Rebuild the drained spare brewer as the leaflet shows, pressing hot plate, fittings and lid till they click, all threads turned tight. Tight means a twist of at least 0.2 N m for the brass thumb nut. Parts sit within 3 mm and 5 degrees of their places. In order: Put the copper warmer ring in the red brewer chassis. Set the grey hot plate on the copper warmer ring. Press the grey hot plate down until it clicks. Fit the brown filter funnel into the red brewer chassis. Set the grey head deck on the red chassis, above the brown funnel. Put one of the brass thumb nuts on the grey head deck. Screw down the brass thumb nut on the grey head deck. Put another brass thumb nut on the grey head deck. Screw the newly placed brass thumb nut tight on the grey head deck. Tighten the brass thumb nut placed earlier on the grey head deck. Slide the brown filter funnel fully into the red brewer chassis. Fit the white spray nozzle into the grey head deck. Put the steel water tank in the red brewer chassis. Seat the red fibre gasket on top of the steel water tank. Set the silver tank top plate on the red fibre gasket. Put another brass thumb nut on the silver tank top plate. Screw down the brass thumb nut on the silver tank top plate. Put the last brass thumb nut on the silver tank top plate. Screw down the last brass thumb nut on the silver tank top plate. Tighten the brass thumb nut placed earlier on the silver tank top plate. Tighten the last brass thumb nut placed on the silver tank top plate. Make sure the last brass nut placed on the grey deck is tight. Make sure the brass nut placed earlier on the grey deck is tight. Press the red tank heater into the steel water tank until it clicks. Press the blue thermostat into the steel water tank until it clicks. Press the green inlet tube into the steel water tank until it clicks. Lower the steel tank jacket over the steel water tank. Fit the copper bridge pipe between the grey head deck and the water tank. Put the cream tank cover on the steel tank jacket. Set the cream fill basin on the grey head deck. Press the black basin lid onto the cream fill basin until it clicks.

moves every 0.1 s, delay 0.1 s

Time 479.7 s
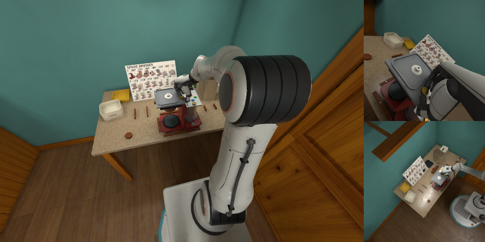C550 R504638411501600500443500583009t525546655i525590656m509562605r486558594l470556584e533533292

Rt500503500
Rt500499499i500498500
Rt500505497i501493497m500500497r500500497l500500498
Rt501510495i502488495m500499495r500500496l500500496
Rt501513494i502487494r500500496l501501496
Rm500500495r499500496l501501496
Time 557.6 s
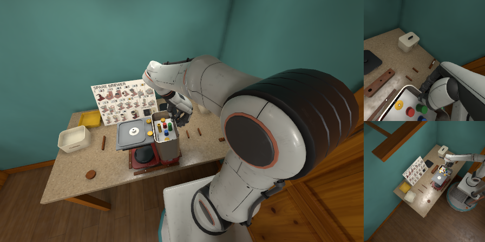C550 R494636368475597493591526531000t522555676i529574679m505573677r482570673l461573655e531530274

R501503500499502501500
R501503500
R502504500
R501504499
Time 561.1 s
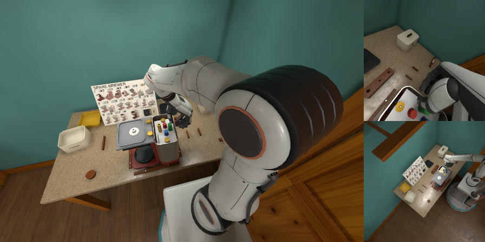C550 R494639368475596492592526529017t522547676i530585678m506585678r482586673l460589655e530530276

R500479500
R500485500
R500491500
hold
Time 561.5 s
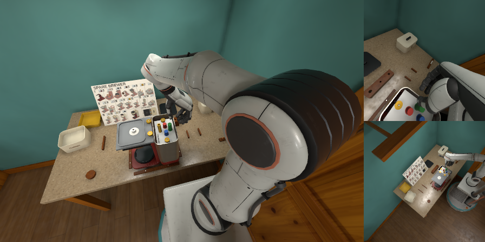C550 R494631368475596493592526529017t522547676i530585678m506585678r482586673l460589655e532530273

hold
hold
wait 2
Rt499492502i500511503m500505501r500498499
Rt499472504i501532505m500522504r501483487l503492496
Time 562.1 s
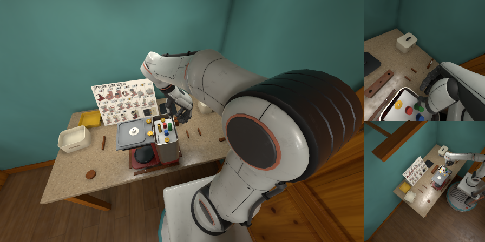C550 R494630368475596492592526529017t522547676i530585678m506585678r482586673l460589655e532530273

Rt500456502i502545502m501543503r503468459l509473479
Rt501453498i503543497m503546500r503475438l510468455
Rt501465495i502530494m503539496r502493443l505481444
Rt500481496r500503468l501496458
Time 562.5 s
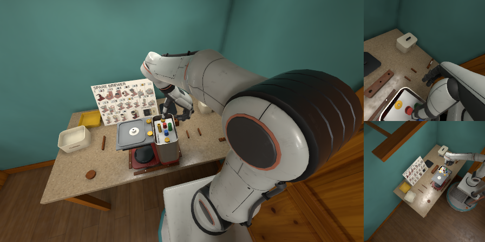C550 R494630368475596492592526529107t521503679i532633681m507628682r486554627l470560629e532530273

Rr500501492l500500483
Rm500502499r500500497l501500497
R502500500t500503501i500493501m500497500r500501498l500500496
R507499500500498500500t500509501i500487501m500491499
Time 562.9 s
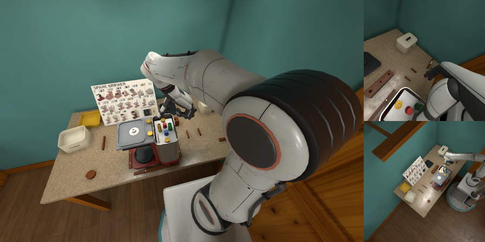C550 R494630368475596492592526529136t521484675i533649677m509649678r486556596l470555589e532530273

R513499501500495499500t500511501i500486501m500488500
R522499503501492499500t500511500i500488500m500488500
R531500504501489499500t500511500i500489500m500487500
R541499506501486498500t500512500i500489500m500488500
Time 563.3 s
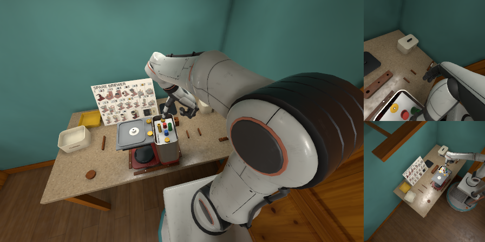C550 R500630369477597491590525535116t522497677i533631678m509636678r486557594l470555585e533530271

R546499506502484497500t500513500i500489500m500488500
R549499507503482497500t500512500i500489500m500488500
R549499507503482497500t500511500i500489500m500488500
R548499506503483497500t500510500i500488500m500488500
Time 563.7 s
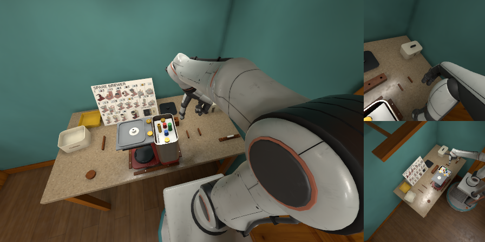C550 R516630371481597488582523553088t522511677i533618678m509622678r486557594l470555585e536530263

R548500506503483497500t500510500i500488500m500488500
R547501506503483497500t500510500i500487500m500488500
R546503506503483497500t500510500i500488500m500488500
R544509506504483497500t500510500i500494500m500489500
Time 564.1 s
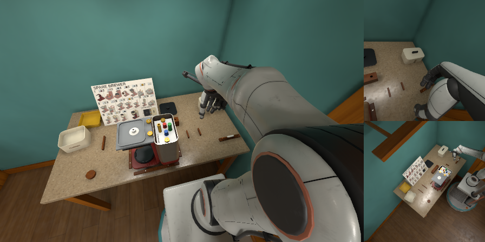C550 R539630375488598486562518576055t522526677i533600678m509603678r486557594l470555585e535531257

R540517505505483498500t500510500i500496500m500495500
R536525504504483499500t500499500m500499500
R531530504504484499500t501511497i499492498m500494498r500500498l501501498
R526530503504486499500t500504500i500499500m500498500r500500499l501500500
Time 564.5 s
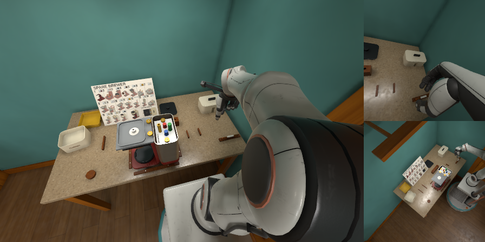C550 R557637377494599488540514591037t522536677i533593678m509594678r486557594l470555585e532531260

R523527502504488499500
R521525501504489499500t499499500i501501500m500499500
R520525501503489500500t499501500i500501500m500501500r500500501
R519525502503489500500
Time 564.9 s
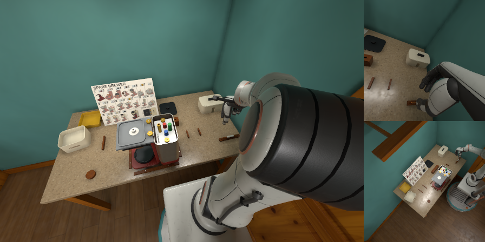C550 R567649379497600491521509597030t522540676i533591678m509591678r486557593l470555585e534530269

R519524503503489499500
R519524502503489499500
R520525502503489500500
R520525502503489500500
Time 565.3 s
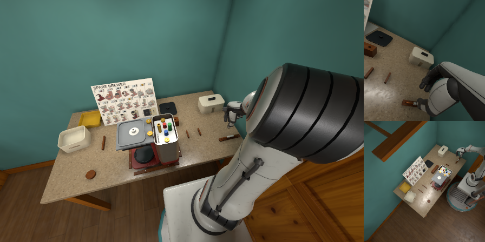C550 R575659380499600493506507600030t521541676i533591678m509592678r486557594l470555585e541531280

R522530502503487500500
R523535502504486499500
R521536502503487499500
R516531501503490500500
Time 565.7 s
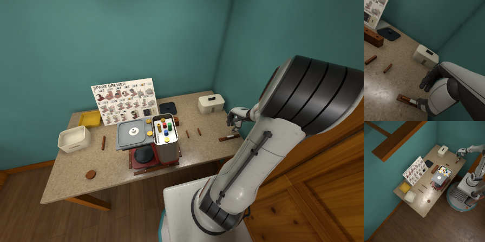C550 R586673381499600497485503599030t521541676i533591678m509593678r486557594l470555585e553535293

R509522501502494500500
R504515500
R501508499
R500502499
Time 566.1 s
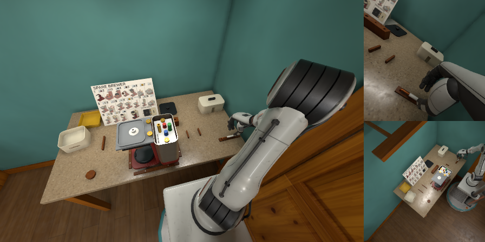C550 R590684382499600499475501597030t521541676i533591678m509593678r486557594l470555585e562541301

hold
hold
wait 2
R498499500
hold
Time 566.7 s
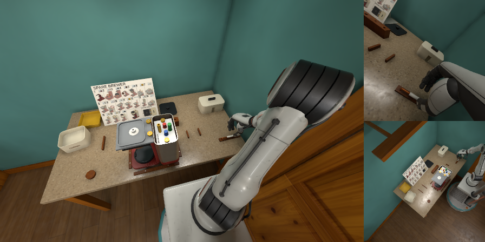C550 R591685382500600500475500597030t521541676i533591678m509593678r486557594l470555585e562541301

hold
hold
R500506500500499500500
R500513499500498500500
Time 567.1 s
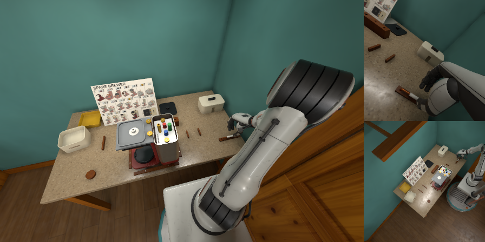C550 R590685382500600500475500597030t521541676i533591678m509593678r486557594l470555585e562541301

R500518499501497500500
R499520499501497500500
R499519499
R500514499
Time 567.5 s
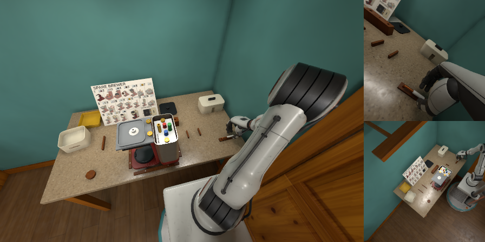C550 R590694382499600500471500596030t521541676i533591678m509593678r486557594l470555585e566545306

R500509499
R500505499
hold
R499500500
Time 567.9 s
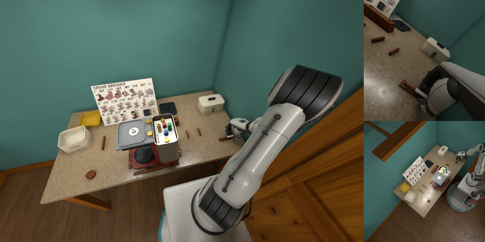C550 R590698382500600500471500596030t521541676i533591678m509593678r486557594l470555585e569547308

hold
hold
Rt500502500i500497500m500498500
Rt500504500i500495500m500496500
Rt500504500i500495500m500496500
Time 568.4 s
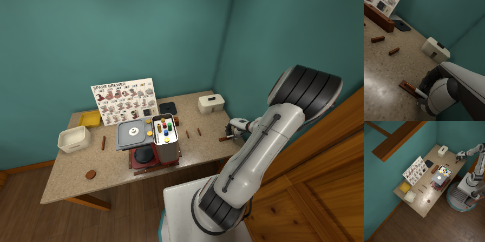C550 R590698382500600500471500596027t521542676i533590678m509591678r486557594l470555585e569548308

Rt500504500i500495500m500495500
Rt500503500i500495500m500495500
Rt500503500i500495500m500495500
Rt500503500i500495500m500495500
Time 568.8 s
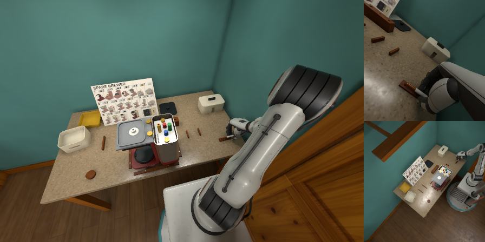C550 R590698382500600500471500596016t521547676i533583678m509585678r486557594l470555585e569548308

Rt500504500i500494500m500495500
Rt500504500i500497500m500495500
Rt500499500i500500499m500495500
Rt500502500i500497499m500499500
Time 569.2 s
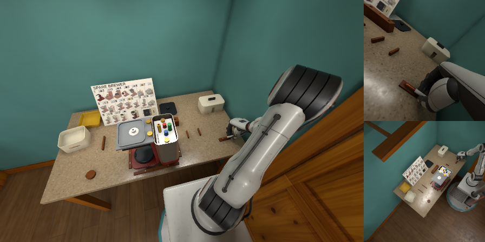C550 R590697382500600500471500596009t521549677i534580679m509579678r486557594l470555585e569547308

R500500499t501509497i499493498m500498498r500500498l500501498
Rt501517495i499491498m500495497r500500496l500500496
Rt502521493i498489496m499493496r500500496l501500496
Rr500500496l501501496
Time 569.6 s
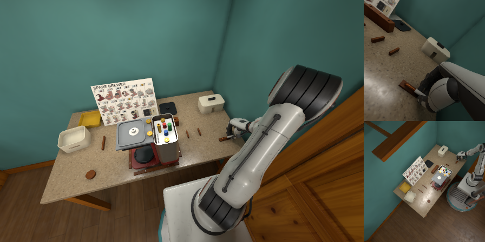C550 R590698382500600500471500596007t522550676i534578679m509578677r486557591l470555582e569548308

Rm499492497r500500496l501501496
Rr500500496
Rm500493497r500501496l500501497
Rr500501496l500501497
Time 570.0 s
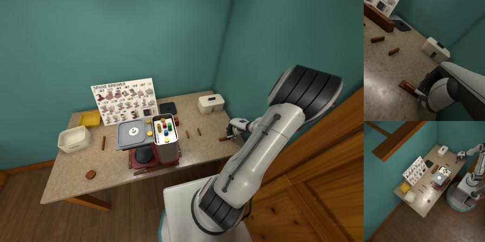C550 R590698382500600500472500596007t522550676i534578678m508578678r486557586l470556578e569548308

hold
R499496499r499501497l500501497
R499492499
R496485501r499502498l500501498
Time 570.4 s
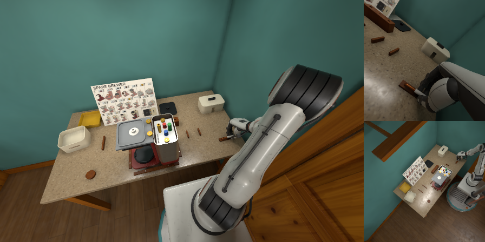C550 R590697382500600500472500596007t522550676i534578678m509578678r486558582l469558574e568547308

R491478504
R483470508
R475466511r500502499l500501499
R468464514
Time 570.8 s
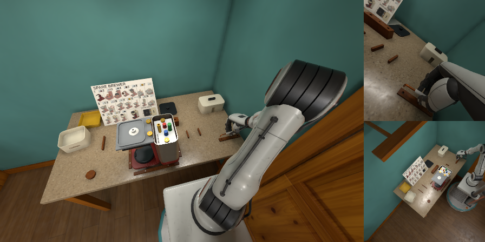C550 R585686384500600500472500596007t521550676i534577678m509578678r486560580l469559573e562543304

R463464516
R461464516500500500500
R461464514
R460464512
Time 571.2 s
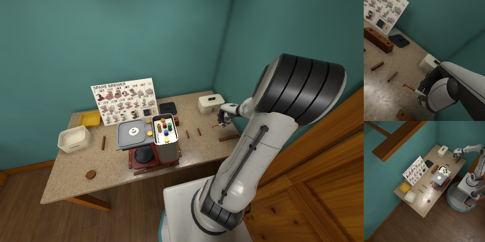C550 R569671391501600500472500596007t521550676i534577678m509578678r486561580l469560572e550536296

R459464510
R460464508
R459463506500501501500
R459463504
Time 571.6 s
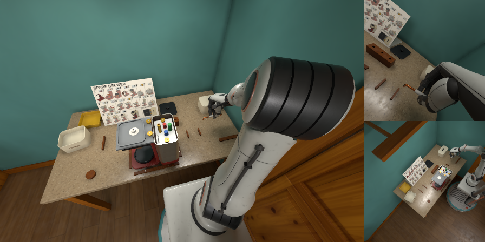C550 R552655395501600500472500596007t521550676i534577678m509578678r486561580l469560572e541532286

R459463503
R459463501
R459463499
R460463497
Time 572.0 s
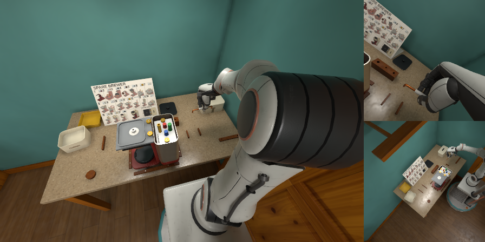C550 R533639396501600501473500596007t521550676i534577678m509578678r486561580l469560572e535530275

R459463495
R458467493499501501500
R457473490
R455481487
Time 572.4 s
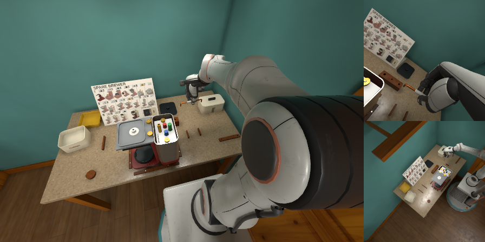C550 R515624394501600500474500596007t521550676i534577678m509578678r486561580l469560572e535530265

R453488483
R452495479
R451499475500500500500
R453500472
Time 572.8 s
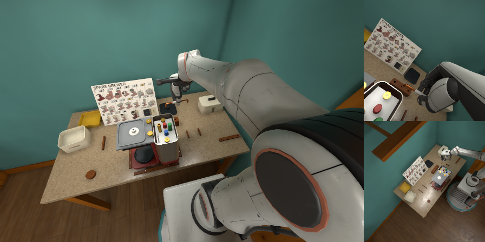C550 R495620386501600501474500597007t521550676i534577678m509578678r486561580l469560572e537530260

R456500469
R459500466499501501500
R461501463
R463501461t504520494m499492496
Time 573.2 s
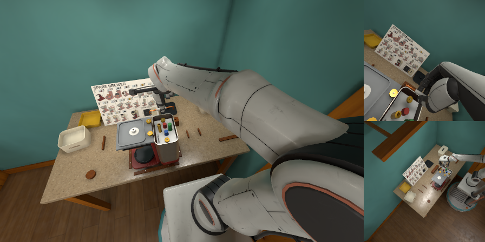C550 R476620372501600501475499597007t521550676i534577678m509578678r486561580l469560572e542531257

R467502460
R474505464
R481507472499500501500
R489508482
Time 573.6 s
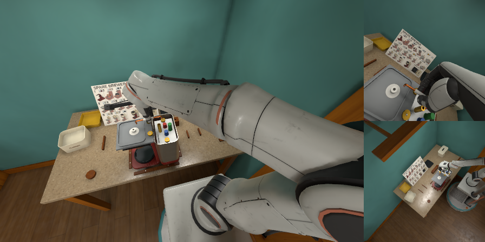C550 R462622356501600502475499597007t522550677i534578678m509578677r486561580l469560572e547532256

R495508490
R499504496
hold
R501500500
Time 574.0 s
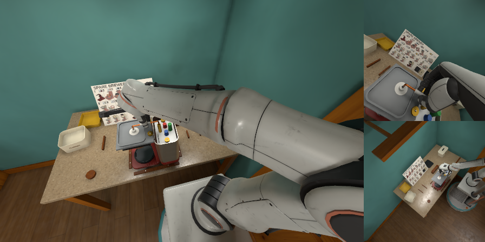C550 R460624352500600501475499597007t522550677i534578678m509578677r486561580l469560572e548532257

hold
hold
hold
R502499500
hold
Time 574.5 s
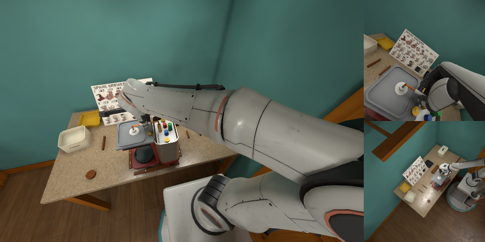C550 R460624352500600500475500597007t522550677i534578678m509578677r486561580l469560572e548532257

R502500500
hold
hold
hold
R501499500502499503500
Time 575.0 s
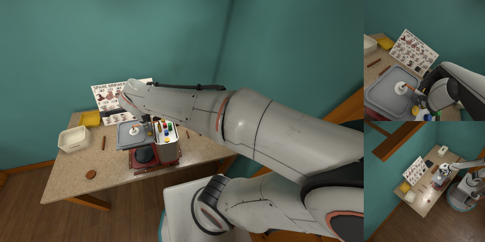C550 R460624352500600500475500597007t522550677i534578678m509578677r486561580l469560572e548532257

R501499500504498505500
R501499499504499504500
hold
hold
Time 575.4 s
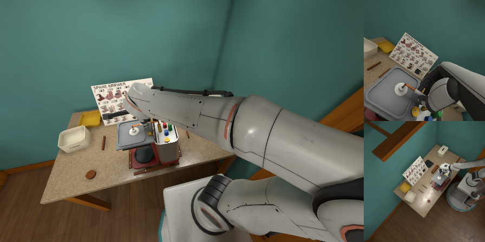C550 R460624352495600505474494596007t522550677i534578678m509578677r486561580l469560572e551533254

hold
R501501500
R500502501500499500500
R500504501500499501500
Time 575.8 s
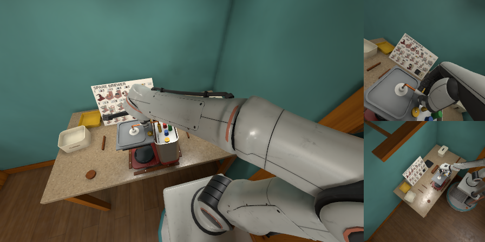C550 R460624352495600505474494596007t522550677i534578678m509578677r486561580l469560572e551533254

R500505500
R501505500
R501499500
R501499500
